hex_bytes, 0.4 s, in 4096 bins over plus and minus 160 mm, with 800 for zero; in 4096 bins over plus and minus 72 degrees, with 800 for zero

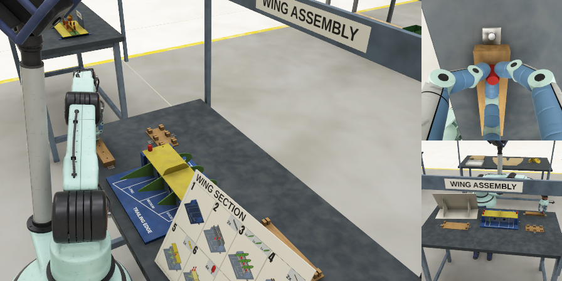R -462 898 1410, 0 100 0, 100 0 0, 9, tips 0 -10 146, 11 6 146, -13 7 147. Base. Camera 939, 0 54 84, 100 -1 0

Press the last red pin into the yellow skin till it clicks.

78F8EA5DE800800800DFC800800800800800800800800800800800800
